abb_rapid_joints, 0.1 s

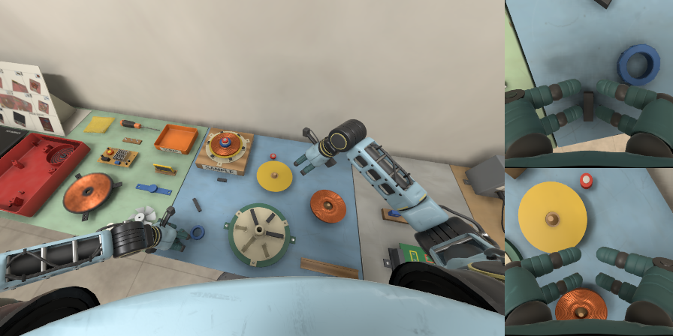R joints 19 42 -27 107 48 -82 85, 491 -220 117, 28 21 -94, 60 -80 0, 15, tips 19 -15 109, 19 16 109, -19 16 109, -19 -16 109. L joints 26 77 -83 127 24 -44 135, 295 246 6, 27 -16 -95, -49 -87 1, 15, tips 19 15 109, 19 -16 109, -19 -15 109, -19 16 109. Torso joints 786. Base. Head -4 57. Camera 122 -4 672, 54 -4 -84, -6 -100 0
T_ROB_R: MoveAbsJ [18.6,41.7,-27.0,107.3,47.8,-81.9,85.2], vmax, fine, tool0;
T_ROB_R: g_MoveTo 14.8;
T_ROB_R: Set_thumb [18.6,-15.3,109.2];
T_ROB_R: Set_index [18.6,15.6,109.1];
T_ROB_R: Set_middle [-18.6,15.7,109.3];
T_ROB_R: Set_ring [-18.6,-15.6,109.4];
T_ROB_L: MoveAbsJ [25.7,76.8,-82.9,127.2,24.4,-43.9,134.8], vmax, fine, tool0;
T_ROB_L: g_MoveTo 14.9;
T_ROB_L: Set_thumb [18.6,15.3,109.1];
T_ROB_L: Set_index [18.6,-15.9,108.9];
T_ROB_L: Set_middle [-18.6,-15.3,109.4];
T_ROB_L: Set_ring [-18.6,15.6,109.4];
Set_torso [785.5];
Set_base [0.0,0.0,0.0];
Set_head [-3.7,57.0];

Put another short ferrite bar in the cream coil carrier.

T_ROB_R: g_MoveTo 14.9;
T_ROB_R: Set_thumb [18.6,-14.9,109.3];
T_ROB_R: Set_index [18.6,14.8,109.2];
T_ROB_R: Set_middle [-18.6,15.8,109.2];
T_ROB_R: Set_ring [-18.6,-15.1,109.5];
T_ROB_L: g_MoveTo 8.0;
T_ROB_L: Set_thumb [18.6,10.3,109.1];
T_ROB_L: Set_index [18.6,-10.9,108.9];
T_ROB_L: Set_middle [-18.6,-10.3,109.4];
T_ROB_L: Set_ring [-18.6,10.6,109.4];
Set_base [-0.1,0.2,0.0];
Set_head [-3.5,57.1];
